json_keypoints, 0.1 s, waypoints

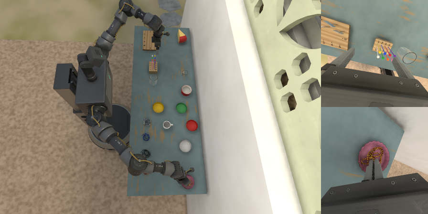R 647 -667 854, 38 -27 -89, 49 -75 44, 3. L 505 382 1046, 0 0 -100, 0 -100 0, 110. Base. Camera 364 -639 2248, 10 37 -92, 99 -9 7
{"right": {"points": [601.5, -634.7, 960.7, 641.6, -658.1, 849.4, 652.8, -675.3, 859.4]}, "left": {"points": [505.0, 382.2, 1166.2, 504.9, 317.1, 1046.2, 504.9, 447.1, 1046.1]}, "base": [0.0, 0.0, 0.000]}

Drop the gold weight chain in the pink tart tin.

{"right": {"points": [600.1, -635.0, 959.9, 640.8, -658.4, 848.9, 652.3, -676.1, 859.3]}, "left": {"points": [504.9, 382.5, 1166.5, 504.9, 317.5, 1046.5, 504.9, 447.5, 1046.5]}, "base": [0.0, 0.0, 0.001]}
